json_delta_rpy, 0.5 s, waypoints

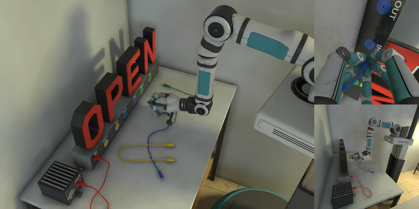R 663 130 61, 92 26 -29, 39 -51 77, 7, tips 0 -13 143, 12 -4 142, 7 9 142, -6 9 142, -11 -3 143. Base. Camera -34 977 1117, 44 -56 -70, -78 -62 0

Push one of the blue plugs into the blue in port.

{"arm": {"position": {"x": 20.4, "y": 6.1, "z": -9.9}, "rotation": {"roll": -0.2, "pitch": 0.0, "yaw": 0.0}, "grip": 0.00, "thumb": {"thumb_x": 0.0, "thumb_y": 8.0, "thumb_z": -5.1}, "index": {"index_x": -12.2, "index_y": 3.7, "index_z": -7.4}, "middle": {"middle_x": -7.0, "middle_y": -9.1, "middle_z": -7.1}, "ring": {"ring_x": 6.1, "ring_y": -9.2, "ring_z": -6.4}, "little": {"little_x": 13.0, "little_y": 2.9, "little_z": -8.0}}, "base": {"forward": 0.4, "left": 0.2, "turn_left": 0.0}}
